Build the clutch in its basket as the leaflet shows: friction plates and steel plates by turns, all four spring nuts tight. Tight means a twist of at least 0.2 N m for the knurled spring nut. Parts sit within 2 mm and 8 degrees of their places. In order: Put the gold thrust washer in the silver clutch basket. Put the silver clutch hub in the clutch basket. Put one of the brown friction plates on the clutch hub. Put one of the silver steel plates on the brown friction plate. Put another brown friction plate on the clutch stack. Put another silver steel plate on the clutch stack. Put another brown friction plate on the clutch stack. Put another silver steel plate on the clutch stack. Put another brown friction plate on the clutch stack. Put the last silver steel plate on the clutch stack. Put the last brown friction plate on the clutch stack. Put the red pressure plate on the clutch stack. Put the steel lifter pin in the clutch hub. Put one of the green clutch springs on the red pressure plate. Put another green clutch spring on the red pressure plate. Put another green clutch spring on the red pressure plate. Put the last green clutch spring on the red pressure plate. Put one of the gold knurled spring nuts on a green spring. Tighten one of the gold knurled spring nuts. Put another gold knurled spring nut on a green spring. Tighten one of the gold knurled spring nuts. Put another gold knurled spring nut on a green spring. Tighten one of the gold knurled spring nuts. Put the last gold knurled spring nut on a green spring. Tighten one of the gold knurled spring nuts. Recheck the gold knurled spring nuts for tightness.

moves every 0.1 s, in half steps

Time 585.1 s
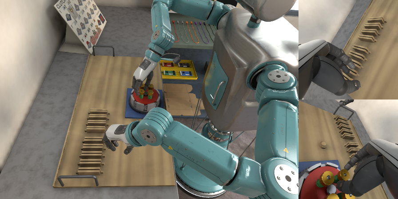C546 R505647403498600497428497430016t513525624i517568626m506544574e525587494 L490644332500600499592499460025t515473624i524433625m506433625e576604291

Rt486506500i514495500
Rt488508500i512493500
Rt494508499i505493499
Rt498509499i498492499
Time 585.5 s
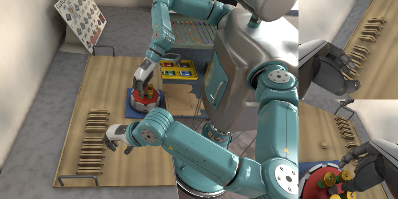C546 R506647403498600497428497430007t502530625i531562626m506544574e525587494 L490644332500600499592500460025t515473624i524433625m506433625e576604291

Rt502510498i495492498
Rt503507499i495494499
Rt503505499i497497500
Rt504504499i497498500
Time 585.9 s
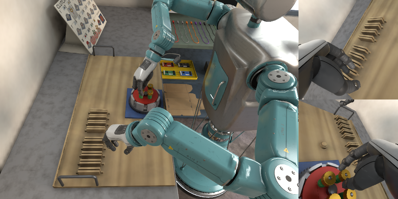C546 R506647403498600497428497430002t503533625i527557626m506544574e525587494 L490644332500600499592499460025t515473624i524433625m506433625e576604291

Rt505504499i496498499
Rt507504498i495499498
Rt508504498i494499498
Rt508504498i494498499
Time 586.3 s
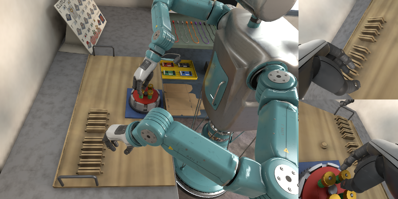C546 R506647403498600497428497430006t507531624i523560626m506544574e525587494 L490644332500600499592499460025t515473624i524433625m506433625e576604291

Rt507505498i494497499
Rt506506498i495496499
Rt502500500i496501500
Rt501497500i499504500
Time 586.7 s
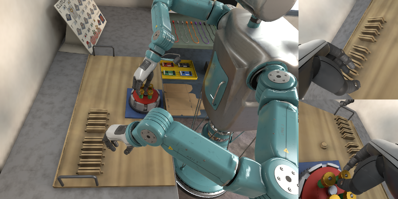C546 R505648403498600497428496430010t514529624i515564626m506544574e525587494 L490644332500600499592499460025t515473624i524433625m506433625e576604291

Rt500495500i500505500
Rt497497499i503503499
Rt491500500i508500500
Rt486504500i512496500
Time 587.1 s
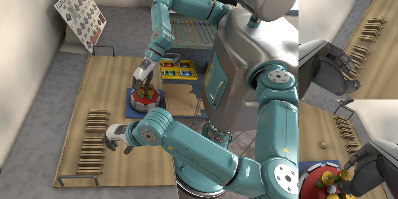C546 R505647403498600497428497430015t511525624i519568626m506544574e525587494 L490644332500600499592499460025t515473624i524433625m506433625e576604291

Rt486507500i513493500
Rt491508500i507493500
Rt497509499i501493499
Rt501510498i496492499
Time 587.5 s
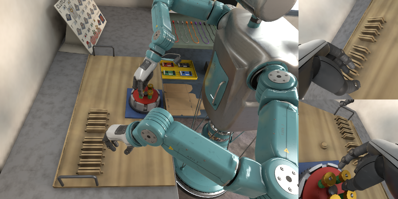C546 R506647403498600497428497430005t502531625i530560626m506544574e525587494 L490644332500600499592499460025t515473624i524433625m506433625e576604291

Rt502509498i495493499
Rt503506498i497496499
Ri497498499
Rt505504499i496498499
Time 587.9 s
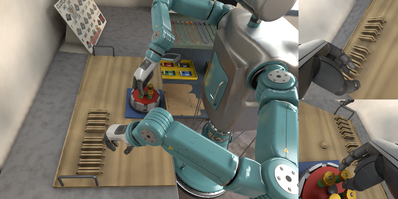C546 R506648403498600497428497430002t503533625i527557626m506544574e525587494 L490644332500600499592499460025t515473624i524433625m506433625e576604291

Rt506504499i495499499
Rt507504498i494499498
Rt508504498i494498498
Rt508505498i494497499
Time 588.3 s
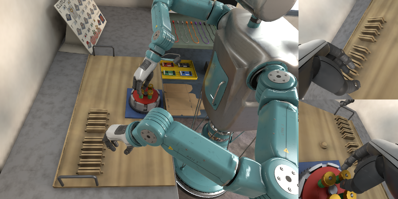C546 R506648403498600497428497430008t509530624i521562626m506544574e525587494 L490644332500600499592499460025t515473624i524433625m506433625e576604291

Rt507506498i495496499
Rt505506498
Rt501498500i498502500
Rt499495500i499505500
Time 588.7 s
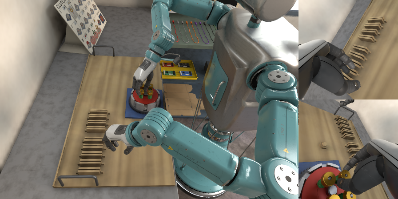C546 R505648403498600497428497430009t515529624i516564626m506544574e525587494 L490644332500600499592499460025t515473624i524433625m506433625e576604291

Rt497495500i500505500
Rt493498500i506502500
Rt488502500i512498500
Rt486507500i514494500
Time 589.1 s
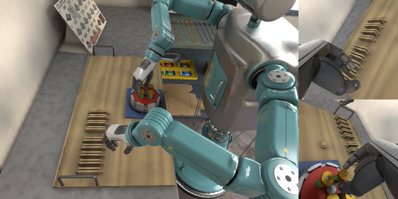C546 R505647403498600497428497430015t508525624i522568626m506544574e525587494 L490644332500600499592499460025t515473624i524433625m506433625e576604291

Rt489508500i509492500
Rt495508499i503493499
Rt499510498i497492499
Rt502509498i495492498
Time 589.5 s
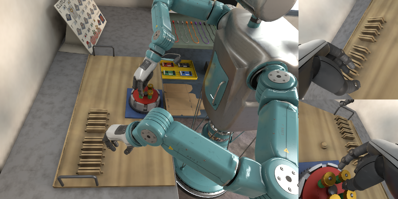C546 R506647403498600497428497431004t503532625i530559626m506544574e525587494 L490644332500600499592499460025t515473624i524433625m506433625e576604291

Rt503507499i496495499
Rt503505499i497497499
Rt504505499i496498499
Rt505504498i495498499
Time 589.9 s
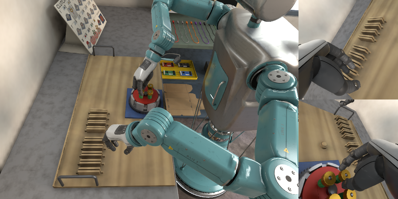C546 R506647403498600497428497430004t504532625i526559626m506544574e525587494 L490644332500600499592499460025t515473624i524433625m506433625e576604291

Rt507504498i495499499
Rt508504498i494498498
Rt508505498i494497498
Rt507506498i494496498
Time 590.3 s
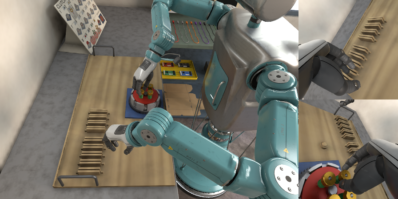C546 R505648403498600497428497430009t511529624i519563626m506544574e525587494 L490644332500600499592499460025t515473624i524433625m506433625e576604291

Rt506506498i496495499
Rt502499499i497501500
Rt500496500i499504500
Rt499495500i500505500
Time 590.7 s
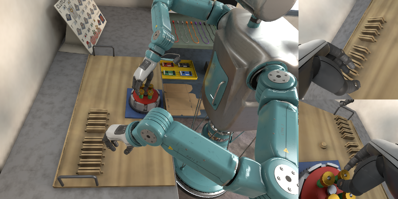C546 R505647403498600497428496430013t514527624i515566626m506544574e525587494 L490644332500600499592499460025t515473624i524433625m506433625e576604291

Rt496497500i504503500
Rt490501500i509500500
Rt486505500i513495500
Rt486508500i512493500
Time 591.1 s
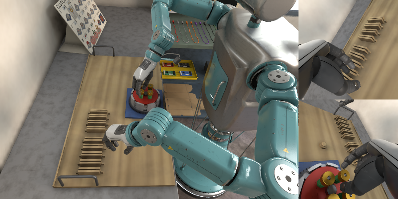C546 R505647403498600497428497430012t505527624i527566626m506544574e525587494 L490644332500600499592499460025t515473624i524433625m506433625e576604291

Rt492508500i506492500
Rt497509499i499492499
Rt501510498i495492498
Rt504507499
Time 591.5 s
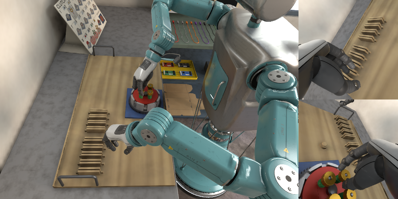C546 R506647403498600497428497431002t503533625i528557625m506544574e525587494 L490644332500600499592499460025t515473624i524433625m506433625e576604291

hold
Rt504505498i497498499
Rt505504498i496498499
Rt506504498i495499499
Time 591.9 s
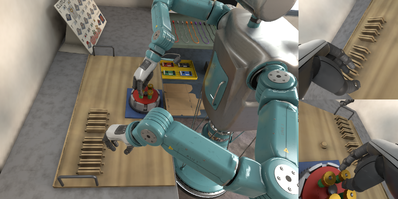C546 R506648403498600497428497430004t505532624i525559625m506544574e525587494 L490644332500600499592499460025t515473624i524433625m506433625e576604291

Rt507504498i494499499
Rt508504498i494498499
Rt508505498i494497499
R497500503t507506498i495496498
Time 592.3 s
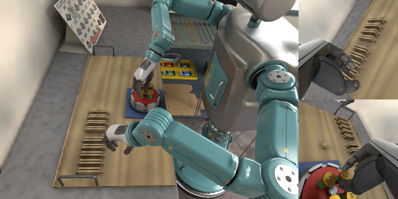C546 R505648403498600497428497430009t511529624i519563626m506544574e525587494 L490644332500600499592499460025t515473624i524433625m506433625e576604291

Rt503500500i496501500
Rt501498500i498503500
Rt500495500i500505500
Rt498496500i502504500
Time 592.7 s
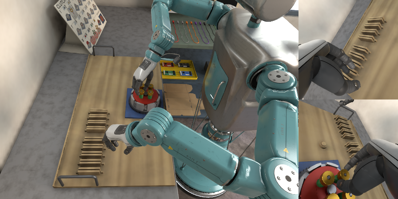C546 R505648403498600497428497430014t514526624i516567626m506544574e525587494 L490644332500600499592499460025t515473624i524433625m506433625e576604291

Rt492499500i507501500
Rt487504500i512497500
Rt485507500i513493500
Rt490508500i508492500
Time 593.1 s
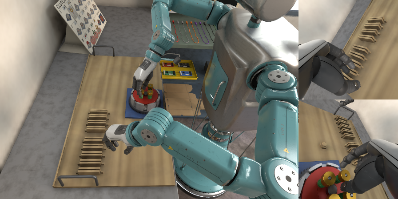C546 R506648403498600497428497430011t504528625i529564626m506544574e525587494 L490644332500600499592499460025t515473624i524433625m506433625e576604291

Rt496508499i502492499
Rt500510498i497492499
Rt502509498i495493498
Rt503506499i496496499
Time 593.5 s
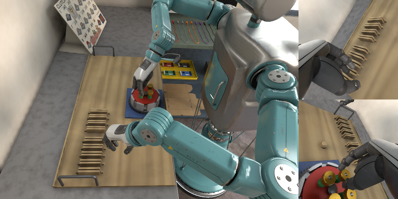C546 R506648403498600497428497430002t503534625i527557626m506544574e525587494 L490644332500600499592499460025t515473624i524433625m506433625e576604291

Ri497497499
Rt504504499i496498499
Rt506504498i496499499
Rt507503498i494499499
Rt508504498i494498499
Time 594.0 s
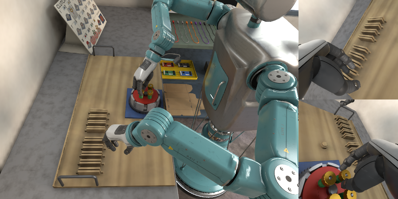C546 R506648403498600497428497430005t506532624i524560626m506544574e525587494 L490644332500600499592499460025t515473624i524433625m506433625e576604291

Rt508504498i494497498
Rt507505498i495496498
Rt505506498i496495498
Rt501499500i497502500
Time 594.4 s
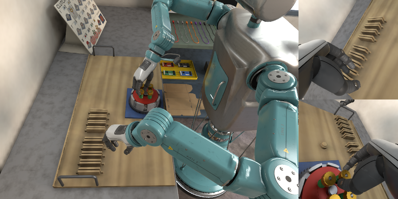C546 R505648403498600497428497430009t514530624i516564626m506544574e525587494 L490644332500600499592499460025t515473624i524433625m506433625e576604291

Rt500495500i499505500
Rt498495500i500505500
Rt494497500i505503500
Rt489502500i511499500
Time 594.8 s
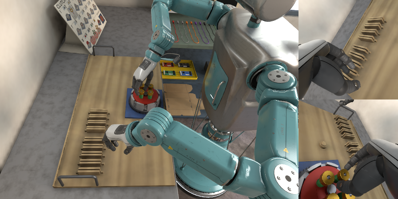C546 R505648403498600497428497430016t513525624i517569626m506544574e525587494 L490644332500600499592499460025t515473624i524433625m506433625e576604291

Rt486506500i514494500
Rt488508500i511492500
Rt493508499i504492499
Rt498509498i498492499
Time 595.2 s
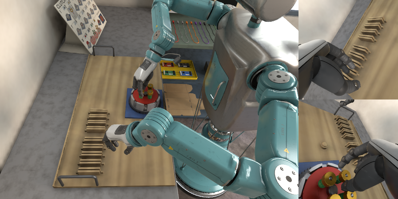C546 R506647403498600497428497430007t503530625i531561626m506544574e525587494 L490644332500600499592500460025t515473624i524433625m506433625e576604291

Rt502510498i495492499
Rt503507499i496495499
Ri497497499
Rt504505499i497498499
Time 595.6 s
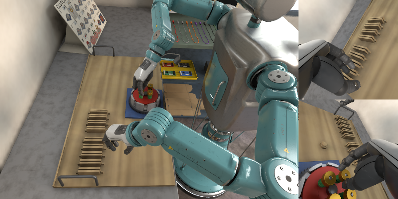C546 R506648403498600497428497430003t503533625i527557625m506544574e525587494 L490644332500600499592499460025t515473624i524433625m506433625e576604291

Rt505504498i495499499
Rt506504498i494499499
Rt508504498i494498499
Rt508505498i494497498
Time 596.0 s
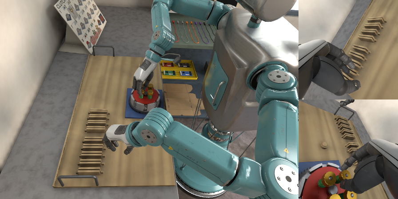C546 R506648403498600497428497430007t508531624i522561626m506544574e525587494 L490644332500600499592499460025t515473624i524433625m506433625e576604291

Rt507505498i494496498
Rt506506498
Rt502499500i497501500
Rt500496500i499504500
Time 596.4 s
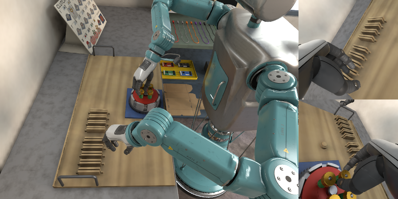C546 R505648403498600497428496430010t515529624i516565626m506544574e525587494 L490644332500600499592499460025t515473624i524433625m506433625e576604291

Rt499495500i499505500
R498500501t496496500i502503500
Rt491500500i508500500
Rt486505500i513496500
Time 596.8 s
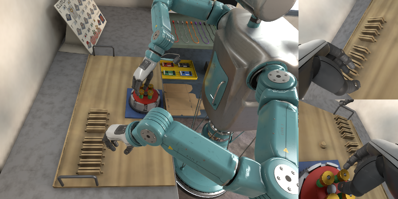C546 R505648403498600497428497430015t508525624i521568626m506544574e525587494 L490644332500600499592499460025t515473624i524433625m506433625e576604291

Rt486508500i513493500
Rt491508499i507493499
Rt497509498i501493499
Rt501510498i496492499
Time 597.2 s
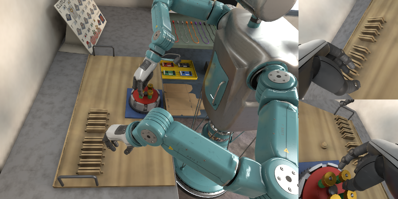C546 R506648403498600497428497430005t502532625i530560625m506544574e525587494 L490644332500600499592499460025t515473624i524433625m506433625e576604291

Rt503509498i495493499
Rt503506499i496496499
Rt504505499i497497499
Rt505504499i497498499
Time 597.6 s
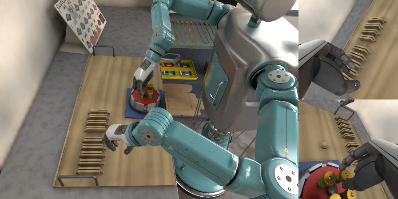C546 R506648403498600497428497430002t503533625i527558626m506544574e525587494 L490644332500600499592499460025t515473624i524433625m506433625e576604291

Rt506504499i495499499
Rt507504498i494499498
Rt508504498i493498499
Rt508505498i494497499
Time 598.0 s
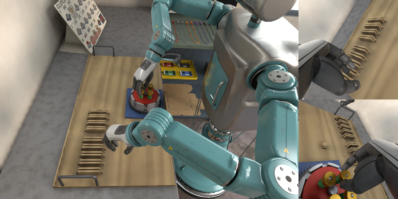C546 R506648403498600497428497430008t508530624i521562626m506544574e525587494 L490644332500600499592499460025t515473624i524433625m506433625e576604291

Rt507506498i495496499
Rt506506498
Rt502498500i498502500
Rt500495500i499505500
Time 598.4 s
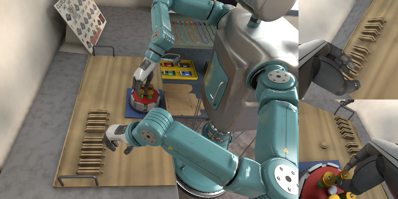C546 R505648403498600497428496430011t515528624i515565626m506544574e525587494 L490644332500600499592499460025t515473624i524433625m506433625e576604291

Rt498496500i501505500
Rt493498500i506502500
Rt488503500i511498500
Rt486507500i514494500
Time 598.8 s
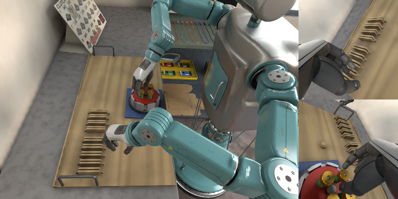C546 R505648403498600497428497430014t506526624i524567626m506544574e525587494 L490644332500600499592499460025t515473624i524433625m506433625e576604291

Rt490508499i510492499
Rt494508499i503493499
Rt499509499i497492499
Rt502509499i495492499
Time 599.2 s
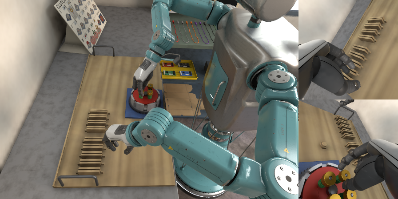C546 R506648403498600497428497430004t502532625i529559625m506544574e525587494 L490644332500600499592499460025t515473624i524433625m506433625e576604291

Rt503506499i496495499
Ri497497499
Rt503505499i497498499
Rt504505499i497498499
Rt505504499i497498499
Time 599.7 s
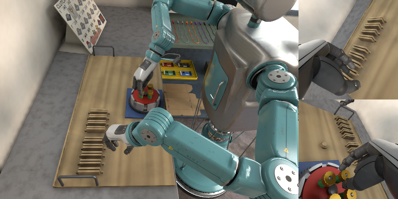C546 R506648403498600497428497430003t503533625i526558626m506544574e525587494 L490644332500600499592499460025t515473624i524433625m506433625e576604291

Rt506504499i497498499
Ri496498499
Rt506504498
hold
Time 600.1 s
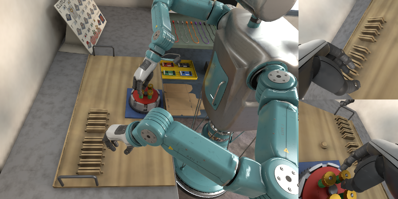C546 R506648403498600497428497430006t506531624i523561626m506544574e525587494 L490644332500600499592499460025t515473624i524433625m506433625e576604291

Rt503505498i498497498
Rt501501499i500501499
Rt498497500i501505500
Rt498496500i501506500
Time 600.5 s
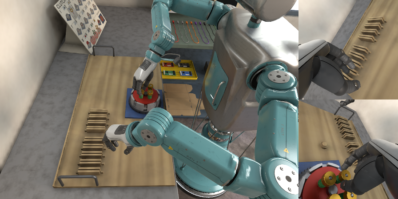C546 R506648403498600497428497430008t507530624i522562625m506544574e525587494 L490644332500600499592499460025t515473624i524433625m506433625e576604291

Rt500496500i499505500
Rt504496500i496504500
Rt506497500i493502500
Rt507498500i494501500
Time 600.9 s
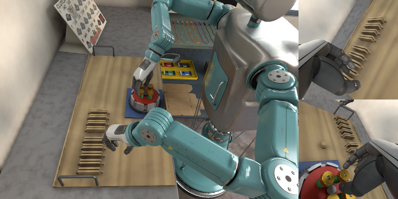C546 R505648403498600497428497430015t509526624i520568625m506544574e525587494 L490644332500600499592499460025t515473624i524433625m506433625e576604291

Rt500501500i500499500
Rt503499501i499500500
hold
Rt503497501i498503500
